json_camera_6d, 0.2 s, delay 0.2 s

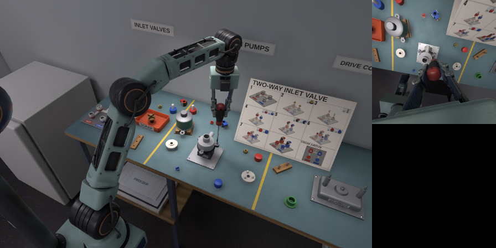R 132 -49 961, 1 74 68, 100 -1 -1, 31. Base. Camera 868, -2 -74 -68
{"arm": {"position": [0.132, -0.049, 0.961], "rotation": [-0.001, -0.676, 0.737, 1.000, -0.008, -0.006], "gripper": 0.031}, "base": [0.000, 0.000, 0.000]}

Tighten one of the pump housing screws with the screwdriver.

{"arm": {"position": [0.130, -0.049, 0.960], "rotation": [-0.783, -0.413, 0.465, 0.622, -0.530, 0.577], "gripper": 0.000}, "base": [0.000, 0.000, 0.000]}
